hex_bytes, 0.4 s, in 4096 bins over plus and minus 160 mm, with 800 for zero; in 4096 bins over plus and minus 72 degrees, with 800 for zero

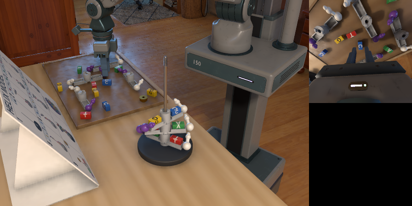R -176 533 1056, 0 100 0, 4 0 100, 26. Camera 598, -1 54 84, 100 1 0

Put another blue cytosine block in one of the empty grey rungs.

8067FC8A9800800800C43
